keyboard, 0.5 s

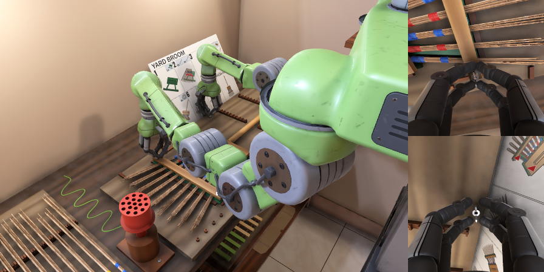R 8 709 1111, 0 100 0, -87 0 49, 9, tips 19 -12 146, 18 13 147, -18 12 146, -18 -12 146. L -174 678 811, 1 100 -3, -83 -1 -55, 0, tips 18 7 146, 18 -6 146, -18 -7 145, -18 8 146. Base. Camera 748, -1 60 80, 100 2 0

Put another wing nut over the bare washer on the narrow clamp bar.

L> a5 w1 e62
